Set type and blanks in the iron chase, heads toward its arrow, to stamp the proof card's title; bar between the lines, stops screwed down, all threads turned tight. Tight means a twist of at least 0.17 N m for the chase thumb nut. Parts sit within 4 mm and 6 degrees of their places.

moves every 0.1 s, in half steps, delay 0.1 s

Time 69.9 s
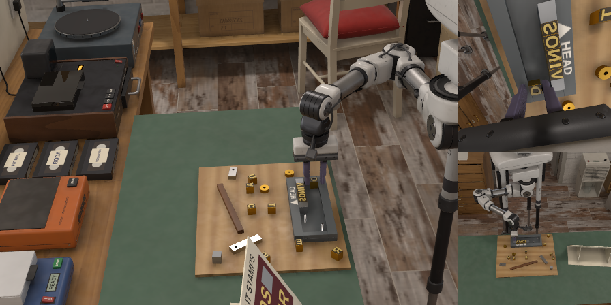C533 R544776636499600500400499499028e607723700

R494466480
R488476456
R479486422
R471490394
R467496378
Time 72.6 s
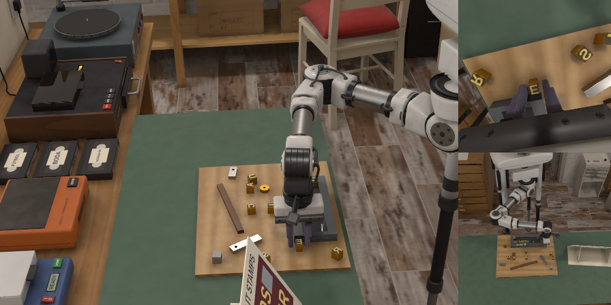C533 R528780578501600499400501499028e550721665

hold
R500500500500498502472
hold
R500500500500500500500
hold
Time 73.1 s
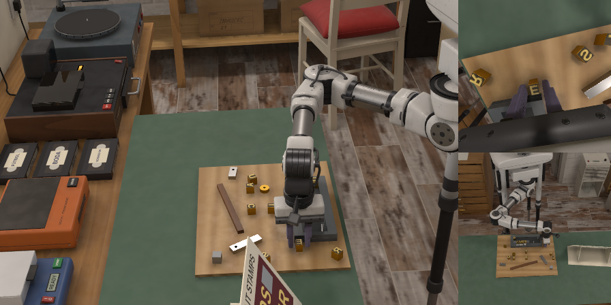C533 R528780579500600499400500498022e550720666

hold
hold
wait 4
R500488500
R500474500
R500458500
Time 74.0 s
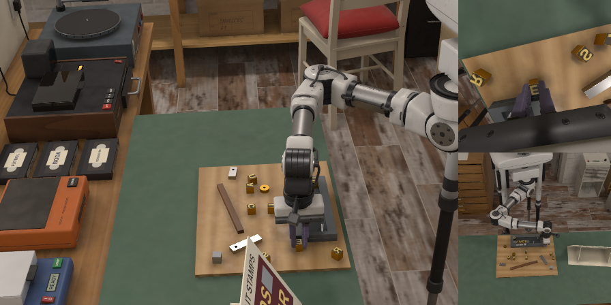C533 R528778578500600499400500498015e550719666

R500448500
R500442500
R500444498
R498462490
R496482482
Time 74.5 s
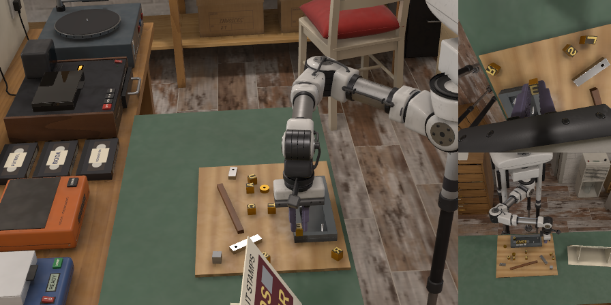C533 R528765578500600499400500498015e550712665

R496494480502500500500
R496500482
R498520490
R500544498e496528498
R500554500
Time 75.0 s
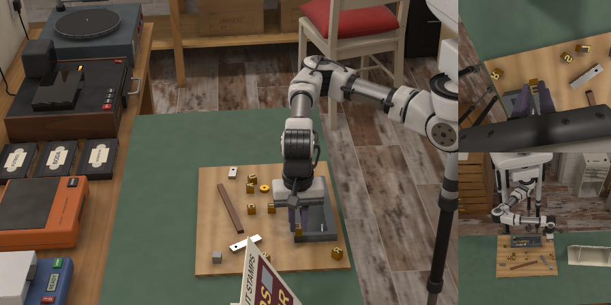C533 R527768574500600500400500498015e547714661

R500552500
R500542500
R502532500
R500522500
R500516500500500500512
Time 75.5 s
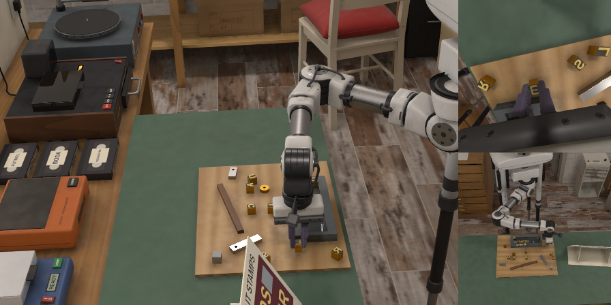C533 R527778574500600500400500498015e547719661

R500510500
R500506500
hold
hold
R500500500
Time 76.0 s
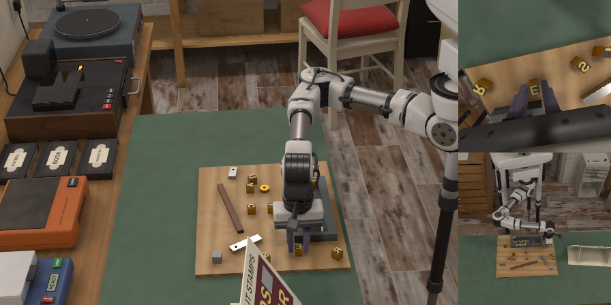C533 R527780574500600500400500498027e547720661

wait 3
R500486500
R500470500
R500462500
R500466500500502500500
R500472500500516500500
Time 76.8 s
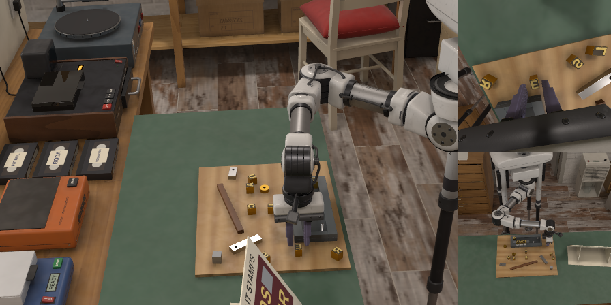C533 R527773574500600500400500499027e547717661

R500478500500534500505
R498486500500560500500
R498492500500582500500
R498496500500596500500e502490502
R498498500500600500500
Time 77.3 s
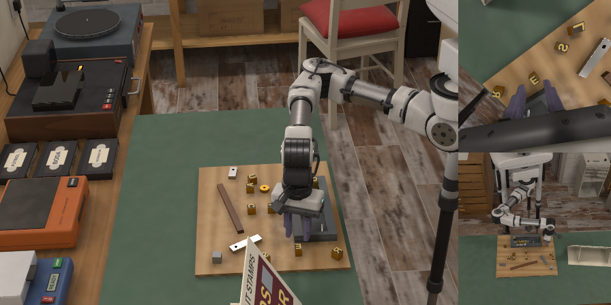C533 R527770574500600500415500552032e548713661

R498502500500600500500
R498506500502600500500
R498510500502594500500
R498512500500582502500e500500500
R498510500500560502500
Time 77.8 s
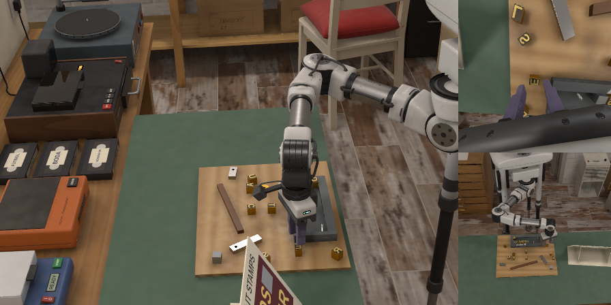C533 R526771574500600500482500598032e548710661

R500508500500536500500
R500508500500516500500
R500508500
hold
R500502500
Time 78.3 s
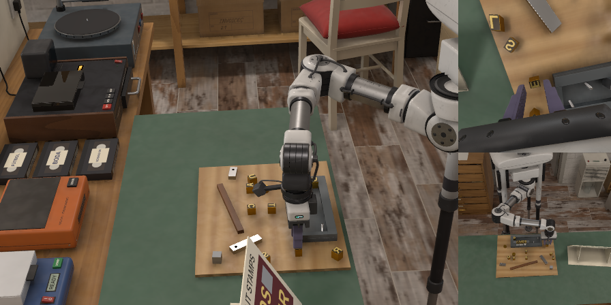C533 R526774574500600500498500600032e548711661

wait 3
R500512500500502498500
R500522500498504498500
R500528500
R502526500500502500500
R500518500
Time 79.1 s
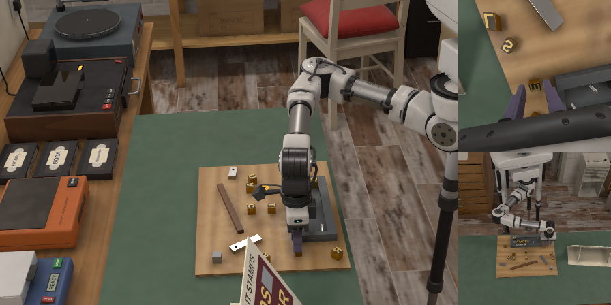C533 R526778574501600499500501600032e547714661

R500510500
R500504500
hold
hold
R500500500500500500468
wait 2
